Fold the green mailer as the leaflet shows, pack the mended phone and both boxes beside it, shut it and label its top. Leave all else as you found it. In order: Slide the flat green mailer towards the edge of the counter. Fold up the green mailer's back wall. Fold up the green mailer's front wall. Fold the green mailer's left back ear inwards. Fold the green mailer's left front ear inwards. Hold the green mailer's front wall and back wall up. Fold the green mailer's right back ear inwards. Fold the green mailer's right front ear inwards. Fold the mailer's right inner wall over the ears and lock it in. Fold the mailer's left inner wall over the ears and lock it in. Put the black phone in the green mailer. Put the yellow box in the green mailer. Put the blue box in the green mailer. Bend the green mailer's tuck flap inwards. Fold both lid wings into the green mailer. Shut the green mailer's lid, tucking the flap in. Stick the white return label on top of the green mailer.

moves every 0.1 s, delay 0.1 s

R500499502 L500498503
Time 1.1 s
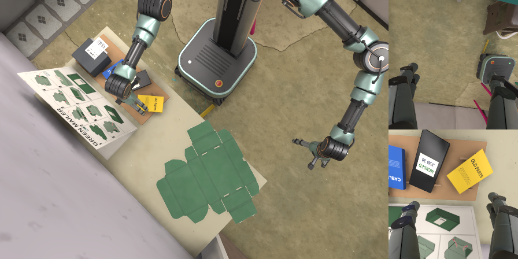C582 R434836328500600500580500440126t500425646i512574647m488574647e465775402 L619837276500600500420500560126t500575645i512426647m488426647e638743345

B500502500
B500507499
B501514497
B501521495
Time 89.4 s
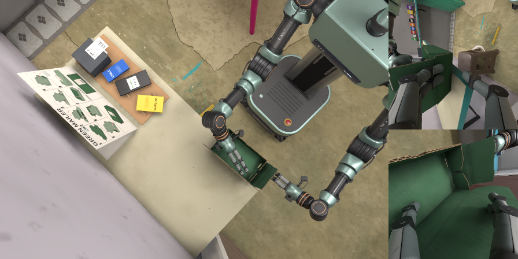C582 R545847267545563436529423444126t500425645i512574646m488575646e570827362 L584859252433547557536588470035t500526645i512474646m488474647e673836280

Rt500482491
hold
Rm500501500
Rm500501500 L498500500m500500499
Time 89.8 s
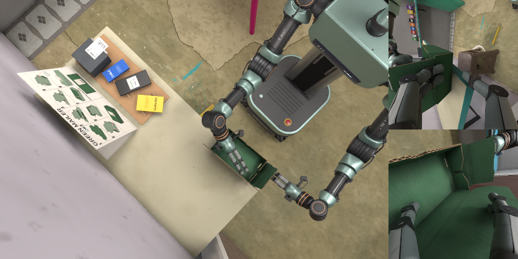C582 R545847267545563436529422444126t500425645i512574646m488575646e570827362 L584859252433547557536588470035t500526645i512475646m488474647e672836281

Rm500500501 L496495499498500499500
L494489497497500499500
L492483495495500500500i500499500
L491480494494500500500m500498500
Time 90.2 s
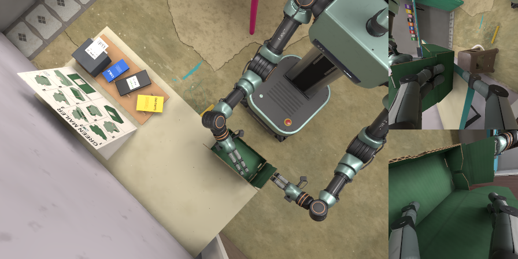C582 R545847267545563436529422444126t500425645i512574646m488575647e570827362 L583857251433549556536587468034t500526645i512475646m488475646e671836280

Rm500500499 L489482496495500500500
L486484499495500500500m500498501
Rm500500499 L485488501496500500500i500498501m500498501
L484489504496500500500
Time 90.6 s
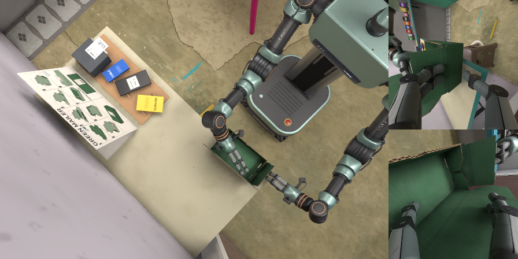C582 R545847267545563436529422444126t500425645i512574646m488574647e570827362 L579850249433553552536585461034t500526645i512475646m488475646e668834279

L483493507496499499500i500499500m500498501
L484498511496499498500m500499500
L485501512497499497500
L486501512497500496500m500501500
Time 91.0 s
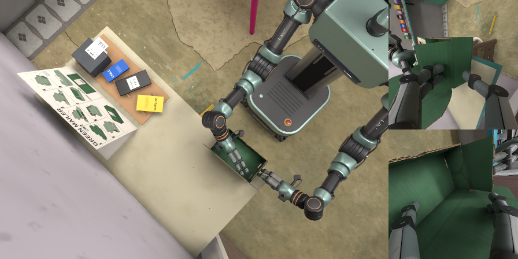C582 R545847267545563436529422444126t500425645i512574646m488574646e570827362 L573847252433556549537582457035t500526645i512475646m488474647e663834281

L489502509495499494500
L491503508492498492500i500495502
Rt500483491 L493504506490498490500
L495505505489498488500i500495502
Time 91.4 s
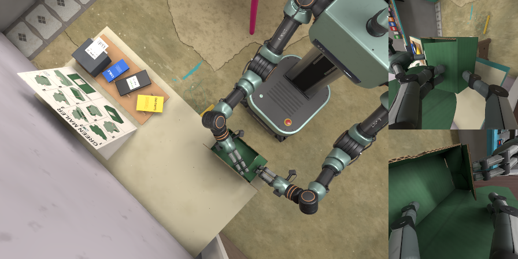C582 R545847266545563436529422444126t500424645i512574646m488574646e570827362 L569848255437565543544575451034t500526645i512477645m488475647e657834284

L495505504488498488500i500496502
L496505504488498488500
Rm500500501 L497505504490498489500
L497504503492499491500
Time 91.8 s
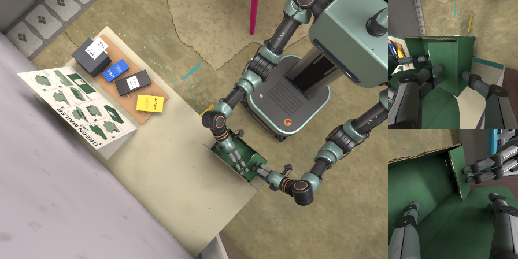C582 R545847267545563436529422444126t500425646i512574646m488574646e570827362 L568850256448580530556559442036t500526645i512472647m488475647e650834290

L498503502495499495500i500501500
hold
Rt500482489 Li500502499
Li500503499
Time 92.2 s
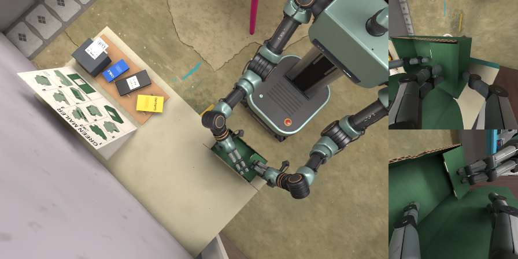C582 R545847267545563436529422444126t500425646i512574646m488574647e570827362 L567851257454586523562550439036t500526645i512472648m488475647e646834293

hold
Rm500499499 L499501500i500504499
L499502500499500499500
L496508499496500495500i500504499
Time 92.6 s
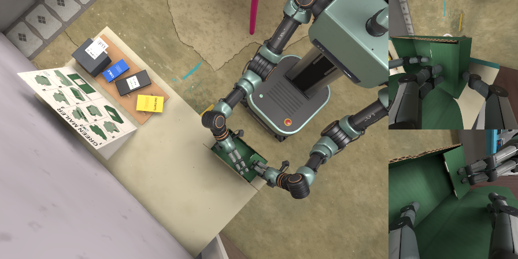C582 R545847267545562436529422444126t500425645i512574646m488574647e570827362 L567851257454586523562550439036t500526645i512472647m488475647e646834293

L493515497493499489500i500504499
L491519497491498485500i500504500
Rm500501500 L491520497490497485500i500504500
Rt500482491 L494515498493498490500
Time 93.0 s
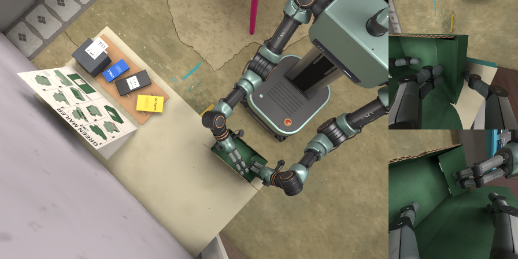C582 R545847267545563436529422444126t500425645i512574646m488573646e570827362 L566856256465592516568536436035t500526645i512474646m488475647e640831297

L498507499496499495500
Rt500482491m500500501
L499501500500500500500
L499501500i500501500
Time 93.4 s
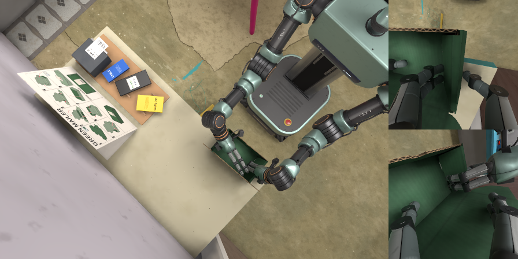C582 R545847267545563436529422444126t500425646i512574646m488574646e570827362 L565860255474596509572525435034t500527645i512476646m488475647e636830299

hold
Lt500498500m500503500
L503502496t500496500i500500501m500505500
L507504492m500505500
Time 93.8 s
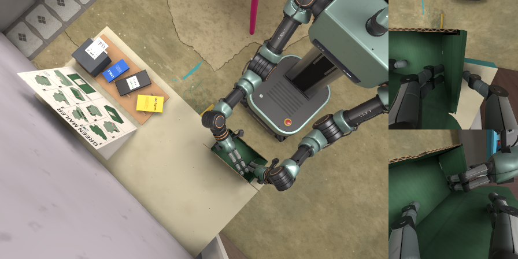C582 R545847267545562436529422444126t500425646i512574646m488574647e570827362 L565860255474596509572526435032t500525645i512476647m488476647e636830299

Rm500501499 L507504493i500502499m500503499
L503502496t500486495i500513496m500513496
L501500498t500476489i500523492m500523491
Lt500473485i500527489m500528488
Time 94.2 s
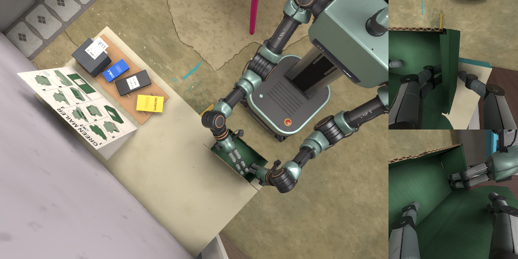C582 R545847267545562436528422444126t500426646i512574646m488574647e570827362 L566861254474596509572526435022t500516643i512477646m488477647e638830298

Rt500481490 L501498498t500479488
L501497498t500477487i500528489m500528488
L501495498t500477488
Rt500480489 L501493498m500527489
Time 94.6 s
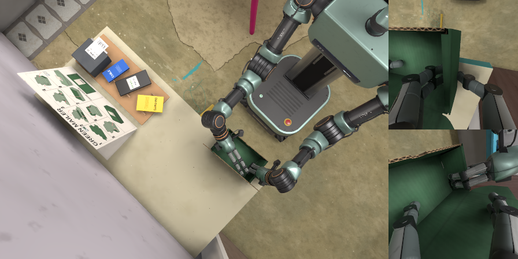C582 R545847267545562436528422444126t500426646i512574646m488574647e570827362 L566861254474596509572526435017t500513642i512479646m488480646e638830298

L501492498i500525489
L501490498t500475486i500523490m500524490
Rt500480488 L500493498
L500497499t500476486i500517493
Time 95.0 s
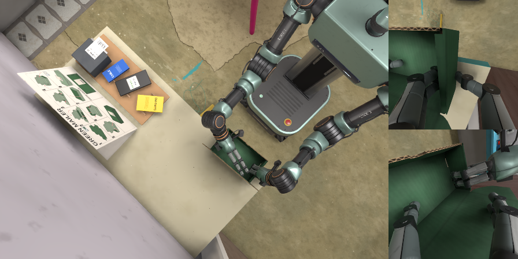C582 R545847267545563436528422444126t500426646i512574646m488575646e570827362 L567860253474596509572526436004t500510641i512489643m488489644e637830298

L500498499
Li500518493
Lt500476485i500519492m500521491
hold
Rm500499500
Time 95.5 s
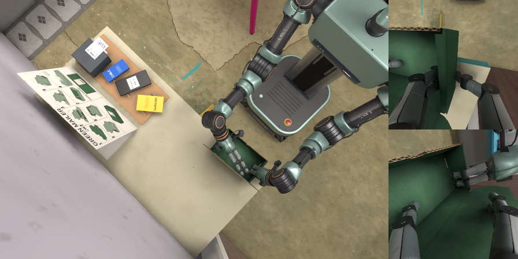C582 R545847267545563436529423444126t500425646i512574646m488574646e570827362 L567860253474596509572526436003t500509642i512489645m488489645e638830298

R501509504498499500500 Lt500480489i500516493m500517492
R503505505497497501500 Lt500482490i500514494m500515493
R503499506496496503500 Li500513495m500514494
R503493507496495503500t500481489m500501500 Lt500483491i500512496m500513495
R502481508495495500500t500486491 L498496499i500511496
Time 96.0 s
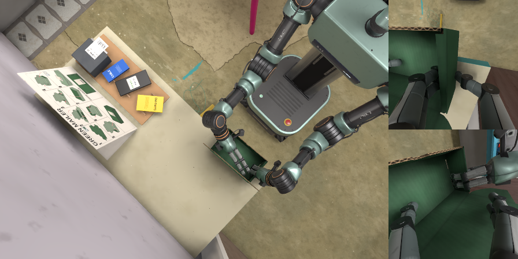C582 R546846267545562436534422448126t500417642i512574646m488573646e571829363 L567860253474596509572526436004t500510642i512489645m488489645e638830298

R501468508494494495500t500494496 L495498498t500484492m500513495
R499461507494494492500t500511506 L492499497500501500500
R497464507495494490500t500516509 L490499495
R497478505501499485500t500515508 L488499494500501500500
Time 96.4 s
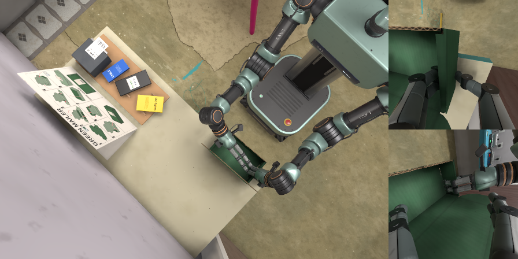C582 R546835270553555436533417455126t500409637i512574646m488574646e567827364 L565859252474596509572525435004t500510643i512489645m488489646e636829296

R496491502508505480500t500509505 L487499493500501500500
R497501499515511475500 L485499492499502501500
R496504498519515472500 L485499492
R496504498520517470500 L485499492500501500500
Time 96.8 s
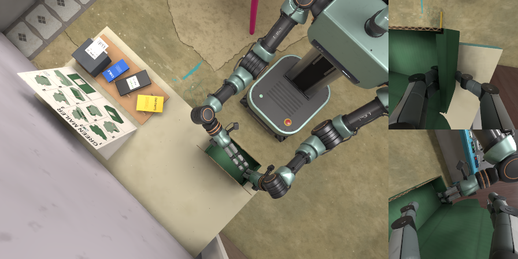C582 R545830271563546437506416446126t500424645i512574646m488574646e561823364 L559860248474596510570525433004t500510643i512489645m488489646e633823293

R498505499521517469500 L485498492500501500500
R514511500524514465500 L485498491500501500500
R534519500527511461500 L485499491500502501500
R548525498528509461500 L486499492
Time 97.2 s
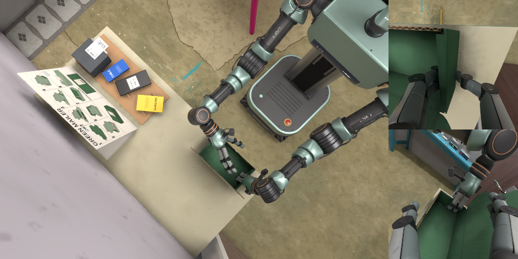C582 R545832270567536435459445427126t500425646i512574646m488574646e560823365 L552860245475596510569525432004t500510643i512489645m488489646e628815288

R552526497526507465500 L488499493
R540520495518504477500 L493498496
R523514494508502490500 L498498499499500500500
R509510495 L501500501
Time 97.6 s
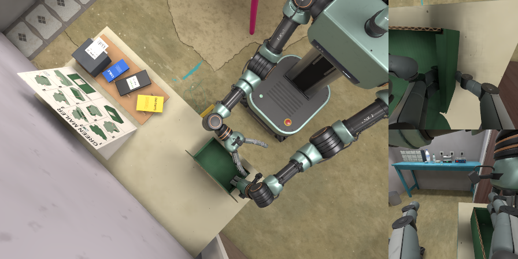C582 R564842268575525439437498422126t500425646i512574646m488574646e572831365 L547859241474596511568526431004t500510643i512489645m488489646e625806284

R503511499 L501500502
R500512501 L501501502
R500514501
R500516502 L502500502
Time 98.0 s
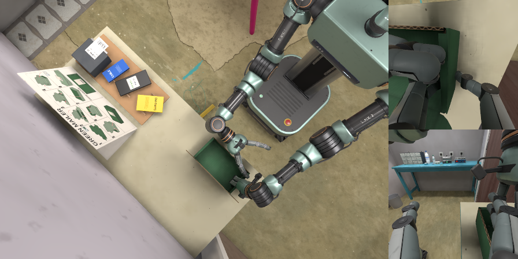C582 R566846267575524438437499423126t500425646i512574646m488574646e573831364 L546860241474596510568525431004t500510643i512489645m488489646e625806284

R500518503
R500517503 L501499502
R501516502m500499501
hold
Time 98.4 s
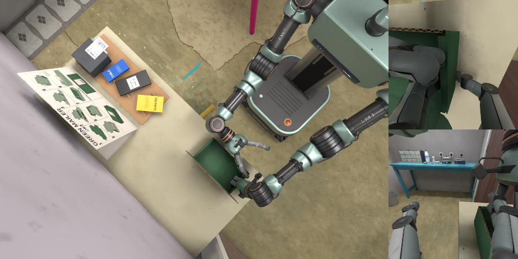C582 R566847267574522437437493423126t500425646i512574646m488574646e573831365 L546861241474596509568525431004t500510643i512489645m488489646e625806284

hold
R500517502 L501497502t500485493i500509497m500511496
R500519502 L501496502t500494497i500504499m500505498
R500521502 L501494502t500501500i500499500m500499500
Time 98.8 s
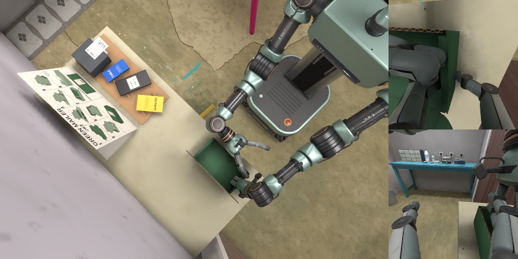C582 R566848267574522437437491423126t500425646i512574646m488574647e573831365 L547860241474596509568525431004t500510643i512489645m488489646e625805284

R500522503 L501490502501501500500t500502500i500498500m500498500
L500485501t500502500i500497500m500497500
L499482499t500502500i500496500m500496500
L499480498502500501500t500506500i500494500m500493500
